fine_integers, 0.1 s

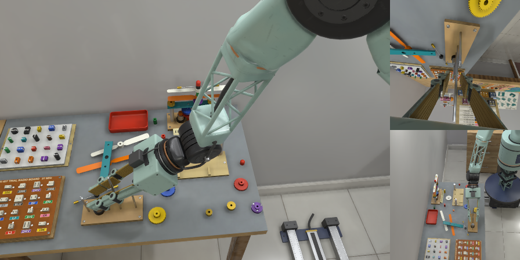R 577 -808 100, 74 -36 -57, 48 88 5, 36. Base. Camera 600 -331 879, -37 -51 -78, -81 58 1
57679,-80846,9977,5671,21113,-2225,3560,0,0,0

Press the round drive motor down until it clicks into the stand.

57761,-80904,11277,6115,22563,-1614,3560,-7,-7,2
